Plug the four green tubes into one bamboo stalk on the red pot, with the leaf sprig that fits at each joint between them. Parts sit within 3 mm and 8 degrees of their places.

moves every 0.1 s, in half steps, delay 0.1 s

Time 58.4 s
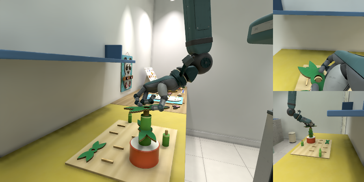C511 R508533357464578448418500557020t517522607i517570608m507545565e544407370

R500518500
R500518500
R500518502
hold
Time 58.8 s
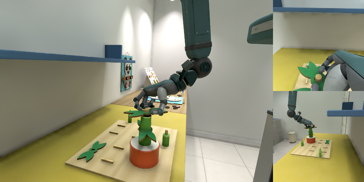C511 R508537357464577448418500557020t517522607i517570608m507545565e543411369

hold
R502502500i501495498m500499501
hold
Ri501496499
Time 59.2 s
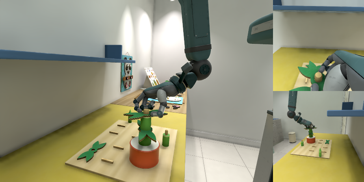C511 R508538357464577448418500557020t517522607i517570608m507544565e543411370

R500500500t500501500i500499500m500501499
Rt500499500i500501500
Rt499496500i499503500
R500500500500500502500t498494501i499505500
Rt498490503i498510501m500499504
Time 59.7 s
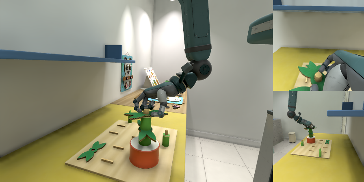C511 R508538357464577448418500557025t516519607i517573608m507545565e543411370

Rt499495502i499508502m500500506
Ri499504501m500500506
Rt500501499m500499505
R500498500m500499504
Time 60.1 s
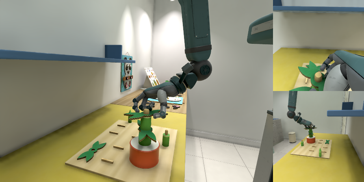C511 R508538357464577448418500557034t515514609i515580610m507544572e543411369

hold
R500496500
R500494500
R500488500
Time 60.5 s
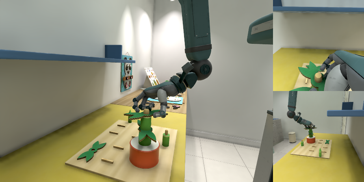C511 R508537357464577448418500557033t515514608i515580610m507543574e543411369

R500480500
R500466500
R500456500
R500460500
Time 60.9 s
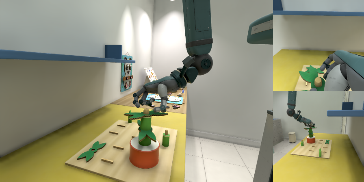C511 R508530357464577448418500557033t515514608i515580610m507543574e545404370

R500472500
R500486500
hold
hold
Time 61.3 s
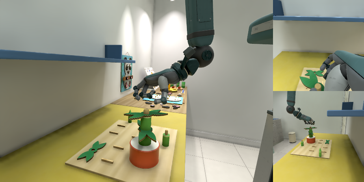C511 R509527357464577448418500557033t515514608i515580610m507543574e546400370

hold
Rt500500501i500501502m500500501
Rt501496508i501507509m499501512
Rt502488513i502516514m498514534
Rt500479513i506521512m499537546
R500498500t499479507i507517505m501557537
Rt500487502i506508501m502544517
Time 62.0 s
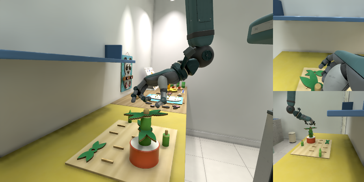C511 R508527357464577448418500557059t517502621i517597624m505555608e546400370

Rt499495500i503503500m501527503
Rt499498500m500513500
Ri501500500
hold
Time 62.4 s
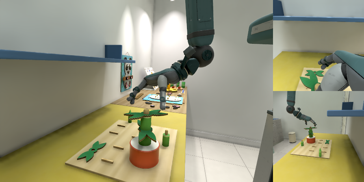C511 R509526357464577448418500557096t515489623i523605624m506603626e546400370

R502500502502498498500t500512501i500488500m500489499
R504500504504498498500t500516501
R509500509508494497500t500514501i500489500m500489500
R517500516514492495500t500511500i500489500m500488500
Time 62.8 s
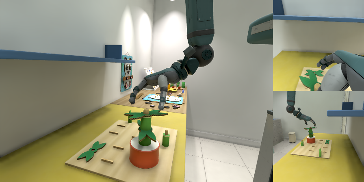C511 R509527357465578449417500556083t515498625i523594626m506597625e546400370

R522500522519490494500t500512500i500487500m500488500
R524500524521488494500t500512500i500488500m500488500
R522500524521488494500t500511500i500489500m500488500
R524500524521488492500t500509500i500488500m500488500
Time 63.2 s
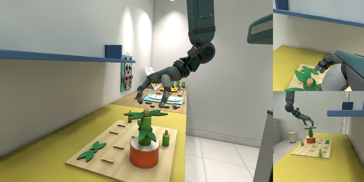C511 R513527362471585457413496550055t515513625i523580625m506584625e547397373

R524500524521486492500t500509500i500488500m500488500
R524500524519486492500t500509500i500495500m500490500
R524502522519486492500t500503500i500496500m500495500
R524502524519486492500t500504500m500497500
